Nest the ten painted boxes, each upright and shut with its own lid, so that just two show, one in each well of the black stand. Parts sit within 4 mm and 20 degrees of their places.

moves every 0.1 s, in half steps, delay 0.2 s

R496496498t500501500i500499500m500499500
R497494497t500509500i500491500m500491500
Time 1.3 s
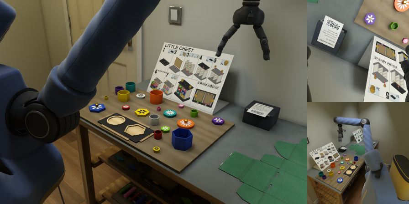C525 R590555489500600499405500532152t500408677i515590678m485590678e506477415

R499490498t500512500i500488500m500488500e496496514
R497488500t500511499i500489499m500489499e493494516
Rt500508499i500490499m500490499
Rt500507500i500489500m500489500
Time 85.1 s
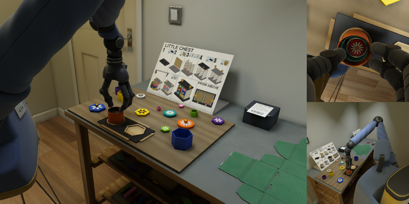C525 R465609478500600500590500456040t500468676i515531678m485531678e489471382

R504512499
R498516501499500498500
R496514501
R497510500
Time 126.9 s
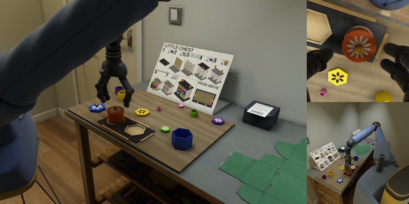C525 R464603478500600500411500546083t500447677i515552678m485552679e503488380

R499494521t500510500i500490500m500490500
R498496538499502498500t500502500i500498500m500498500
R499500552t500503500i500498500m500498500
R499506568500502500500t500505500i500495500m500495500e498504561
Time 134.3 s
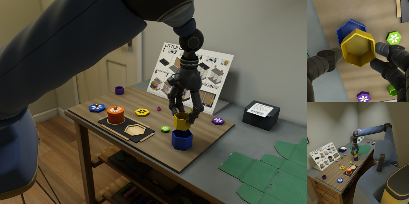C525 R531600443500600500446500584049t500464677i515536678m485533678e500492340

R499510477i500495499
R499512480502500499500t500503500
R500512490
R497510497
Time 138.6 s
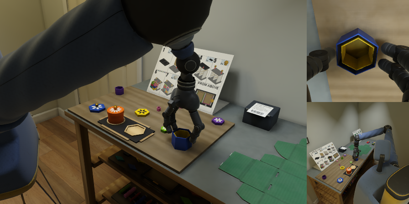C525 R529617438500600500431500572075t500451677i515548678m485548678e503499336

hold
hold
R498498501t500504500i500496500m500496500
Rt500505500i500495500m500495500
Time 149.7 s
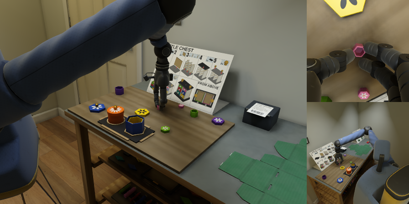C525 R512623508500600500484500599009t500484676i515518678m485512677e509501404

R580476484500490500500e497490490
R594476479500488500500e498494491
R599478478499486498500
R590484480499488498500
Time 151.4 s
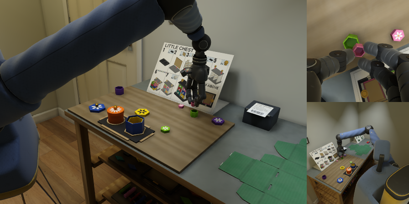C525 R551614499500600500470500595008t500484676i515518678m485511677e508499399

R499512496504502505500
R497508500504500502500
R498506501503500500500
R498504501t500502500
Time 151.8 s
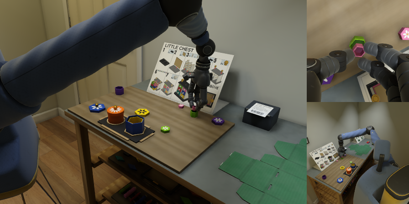C525 R552617496496600503475496597008t500484676i515518678m485511677e511502394

hold
hold
hold
Rt500498499i500502499m500503500
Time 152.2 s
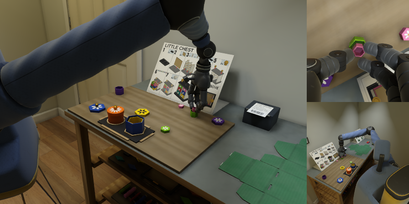C525 R552619496496600505475495597009t500483676i515518678m485511677e512503393

hold
Rt500498499
Rt500497499i500502499m500503500
Rt500496500i500504500m500504500
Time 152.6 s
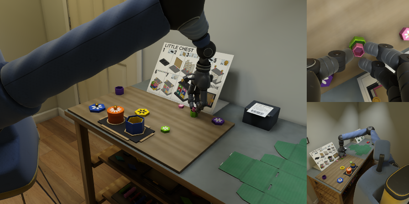C525 R552619496496600505475494597012t500481676i515519677m485513677e512503393

Rt500495501i500504501m500504501
Rt500494501i500505501m500504501
Rt500495501i500505501m500504501
Rt500495501m500504501
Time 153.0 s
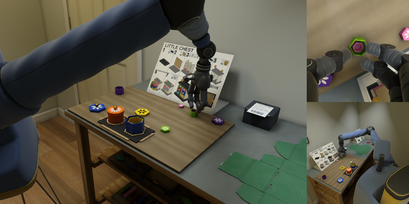C525 R552619496496600505475494597019t500477676i515522677m485516677e512503393

Rt500496501i500504501m500504501
Rt500497500
Rm500502500
Rt500505500i500496500
R496492501495500497500t500503499i500498499m500499499
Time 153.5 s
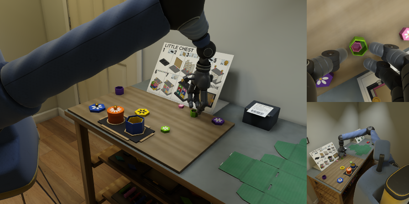C525 R552619496496600505475494597032t500470677i515528678m485522678e512503393

R494488502491500492500t500506499i500496499m500497499
R487488503492500494500t500501500i500499500m500501500
R482494500t500503500i500498500m500499500
R486498499t500500501m500502501
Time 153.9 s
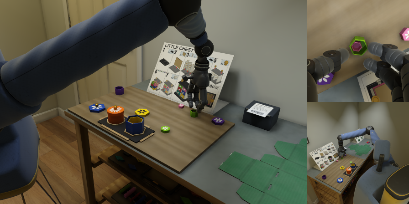C525 R552618496499600501475499597026t500475676i515525678m485521678e511501396

Rt500502500m500499500
R497498503t500499500m500502500
hold
Rt500499500
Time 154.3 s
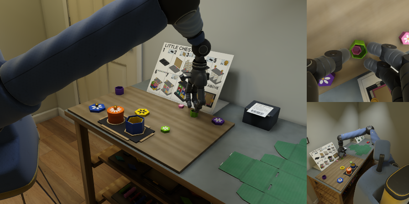C525 R550617495500600500475500597024t500476677i515524678m485522678e510500396

hold
R503498495
R514498486
R522498477
R524498475
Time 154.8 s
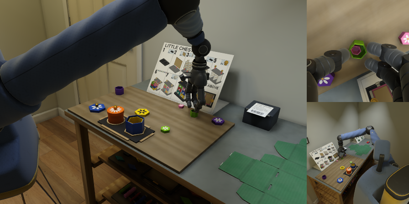C525 R550617495500600500475500597026t500475676i515524678m485523678e510500396

R518500480
R508504491
R500508500e501504504
R497508503
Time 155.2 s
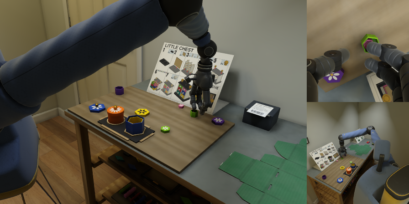C525 R555618490499600500475500597026t500475676i515524678m485523678e511501393

R496506501
R497506500
R500504500
R498502501
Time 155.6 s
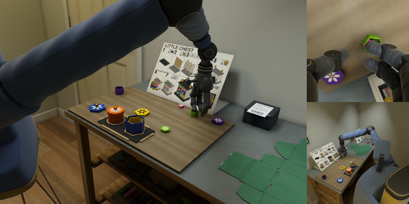C525 R555620490499600500475500597026t500475676i515524678m485523678e511501393

hold
R495498504
R497496505
hold
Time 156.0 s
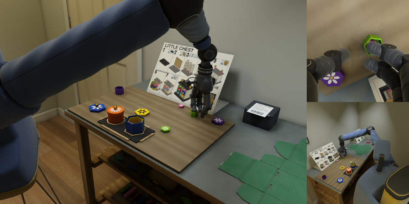C525 R555621490499600500475500597026t500475676i515524678m485523678e512502393

hold
R497494500
R497486500
R497476500
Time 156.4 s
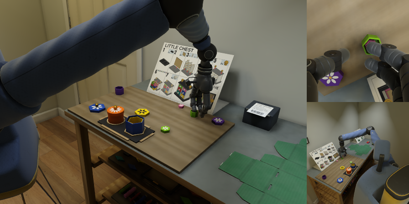C525 R555621491499600500475500597026t500475676i515523678m485523678e511502394

R492476506
R481486515
R474496522
R473500524
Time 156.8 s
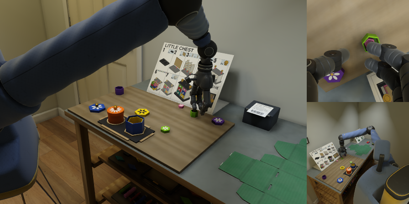C525 R555617491500600500475500597026t500475676i515523678m485523678e511500394

R480498519
R488498510
hold
hold
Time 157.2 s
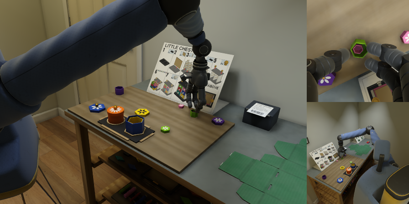C525 R550617495500600500475500597026t500475676i515523678m485523678e510501396

hold
R494490508t500498500i500502500m500503500
R490484516
R481482531499494498500t500498500m500502500
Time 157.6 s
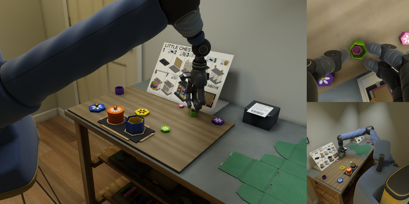C525 R550617496499600500475500597026t500475676i515524678m485523678e510501396

R477486545499488498500e487494541
R470490561500482500500e485494554
R465494570500480500500e484498562
R463500569502478499500e487504563
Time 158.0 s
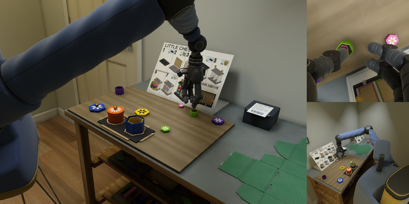C525 R546615503500600500470500595030t500473676i515525678m485526678e508499402

R467508561502480499500
R479520541500486500500
R488524520500490500500
R495516507
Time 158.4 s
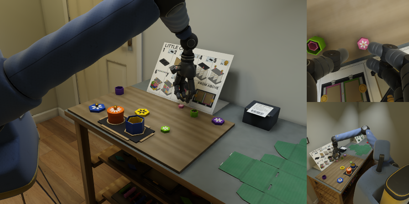C525 R539616517500600500456500590030t500473676i515525678m485526678e505498414

hold
hold
hold
R498498501
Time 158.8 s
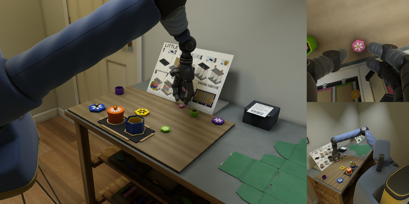C525 R539619518500600500453500588030t500473676i515525678m485526678e505501417

R498504501
R500516503
R500524503
R498526501
R497520500
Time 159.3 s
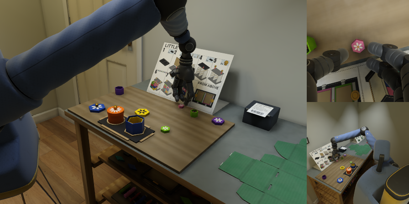C525 R539621518500600500453500588030t500473676i515525678m485526678e506502417

R497512500
R498504501
hold
hold
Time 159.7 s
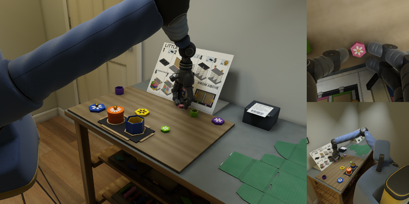C525 R539625518500600500453500588030t500473676i515525678m485526678e507504417

Rt500504500i500496500m500495500
hold
Rt500504500
Rt500505500i500496500m500496500
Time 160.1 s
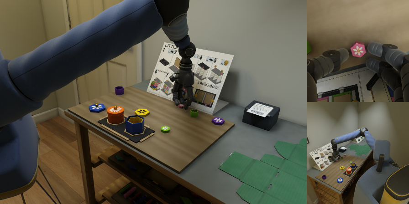C525 R539625518500600500453500588029t500473676i515525678m485525678e507505418

R497502503t500505500
Rt500502499i500500501m500499500
Rt500504499i500499500m500499500
Rm500499500
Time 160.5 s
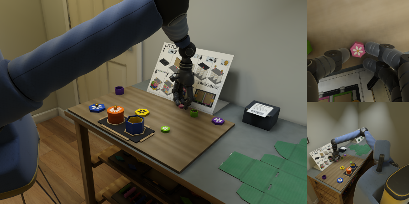C525 R539625518500600499453501588022t500475677i515520678m485520678e507504418

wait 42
R497500503
R497498503
R497492503m500499500
R497484500i500499500e496494498
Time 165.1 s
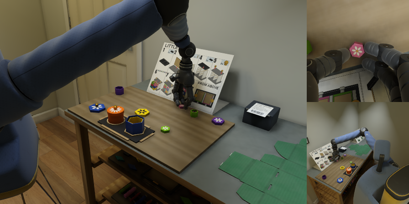C525 R539625518500600499453501588020t500476677i515519678m485518678e507504418

R501472494500502500500e494486492
R507460486500504500500i500498500e495484488
R518456472500508500500t500502500m500499500e498484476
R533458452500510500500e504486461
